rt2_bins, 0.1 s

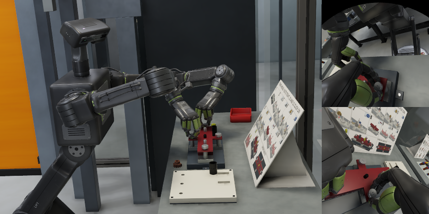R 432 3 87, 1 1 -100, 72 -70 0, 16, tips 14 31 124, 23 63 125, 6 60 124, -10 43 56, -22 42 51. L 487 127 88, 0 1 -100, 74 68 0, 16, tips 15 -31 124, 24 -63 125, 6 -61 125, -10 -43 56, -22 -42 51. Base. Camera 525 -1689 703, -12 95 -28, 99 10 -7

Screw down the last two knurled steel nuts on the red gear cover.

0 129 129 128 128 128 132 219 126 123 129 128 131 128 128 130 128 128 128 128 128 128 128 128 128 128 128 128 132 247 128 133 129 128 125 129 128 125 129 128 128 128 128 128 128 128 128 128
